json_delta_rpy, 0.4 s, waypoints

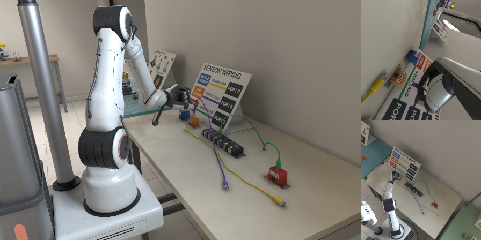R 580 429 100, 92 -20 -33, 21 98 0, 0, tips 24 54 154, 26 75 157, 9 62 99, -14 58 89, -30 57 80. Base. Camera -37 -745 529, 38 85 -35, 90 -43 -4

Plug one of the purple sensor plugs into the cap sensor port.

{"arm": {"position": {"x": -0.3, "y": -0.2, "z": -3.1}, "thumb": {"thumb_x": 0.4, "thumb_y": 3.4, "thumb_z": -1.5}, "index": {"index_x": 0.2, "index_y": -3.8, "index_z": -1.9}, "middle": {"middle_x": -0.3, "middle_y": 0.1, "middle_z": 0.0}, "ring": {"ring_x": -0.1, "ring_y": 0.1, "ring_z": 0.0}, "little": {"little_x": 0.3, "little_y": 0.2, "little_z": 0.0}}, "base": {"forward": 0.1, "left": 0.0, "turn_left": 0.0}}
